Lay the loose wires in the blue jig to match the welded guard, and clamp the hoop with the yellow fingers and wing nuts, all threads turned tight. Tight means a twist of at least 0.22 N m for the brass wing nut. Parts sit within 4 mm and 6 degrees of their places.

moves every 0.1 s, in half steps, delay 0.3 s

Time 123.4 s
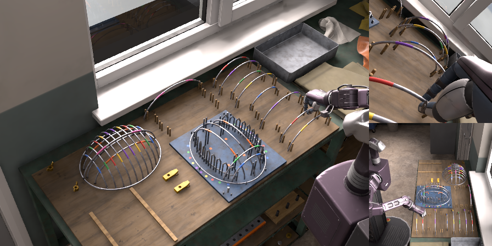C547 R619792536489598515448482583000t512532605i514546606m506537558r492534553l483533547e699738492

R498450499
R500458497
R500476497
hold
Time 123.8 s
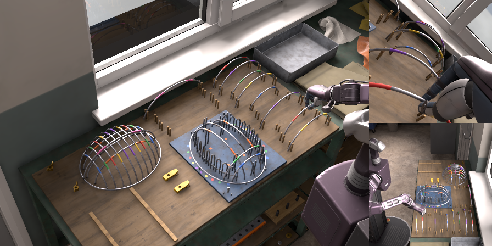C547 R619784536489598515448482583000t512532605i514545606m506537556r492534550l482533546e700736490

hold
hold
R497476497
R495448496
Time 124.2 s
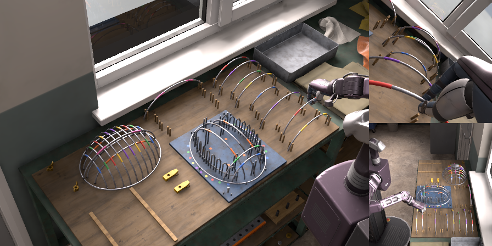C547 R619780536489598515448482583000t512532605i514545606m506537556r491535550l482534546e700735490

R489414494
R477402484e483450496
R442418460e460436508
R407448436e430428522
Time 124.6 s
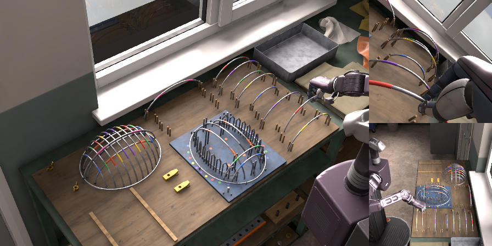C547 R619774536489598515448482583000t512532605i514545606m506537556r491535550l482534546e700732489

R386478424500502497500e406430532
R382492420e392434530
R381500418498500499500e379440524
R381500418e371444515
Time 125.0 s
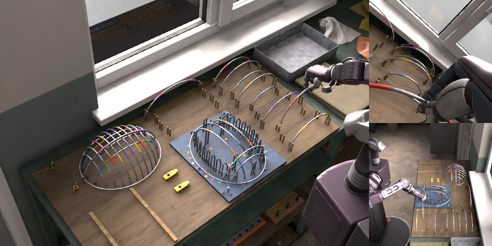C547 R606760528490598515448482584000t512532605i514545606m506537556r491535550l482534546e687718493

R381500418497500500500e365450503
R381502418497500500500e360444481
R383514419498500499500e358454471
R395532426498500499500e365478474
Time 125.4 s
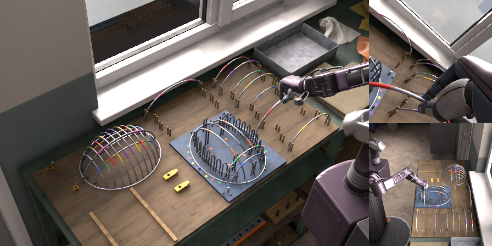C547 R582760512491599514448483584000t512532605i514545606m506537556r491535550l482534546e661706496

R425566446e392512496
R460590473e423536512
R486588491e452542520
R497564497e472534515
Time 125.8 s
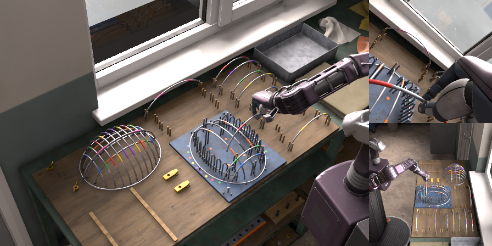C547 R560764496492599513449485584000t512532605i514545606m506537556r491535550l482534546e635701492

R500534497
hold
hold
hold
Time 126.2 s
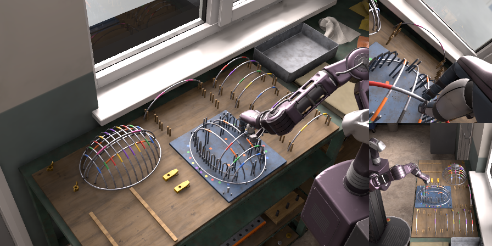C547 R557780495492599513449485584000t512532605i514545606m506537556r491535550l482534546e627708495

hold
hold
R504502501
R509506502498500499500
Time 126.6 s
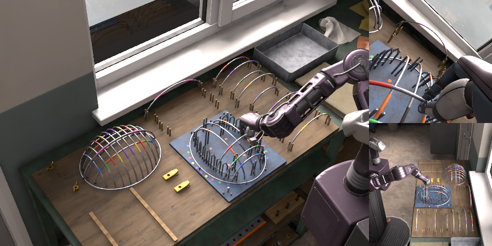C547 R557780495492599513449485584000t512532605i514545606m506537556r491535550l482534546e627708495

R509514502
R503524500
R498530499
R498530499
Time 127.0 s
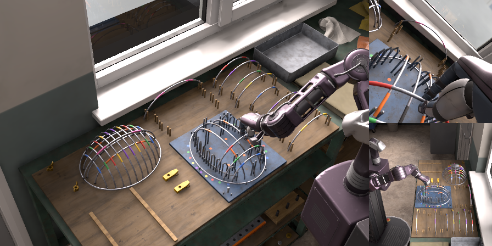C547 R558781495492599512448486584000t512532605i514545606m506537556r491535550l482534546e628709496

R502522501
R504514501
R504510501
R503510500
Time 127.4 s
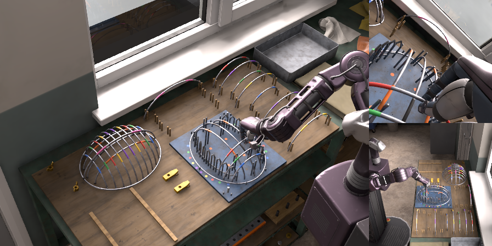C547 R559787495492599512448486584000t512532605i514545606m506537556r491535550l482534546e626712498

R500510500
R498508499
R498506499
R500502497
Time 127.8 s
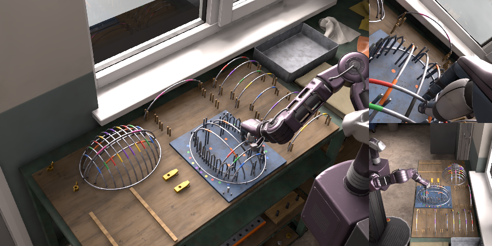C547 R559789496492599512448486584000t512532605i514545606m506537556r491535550l482534546e626714499

hold
hold
hold
Rt501504499i501496499
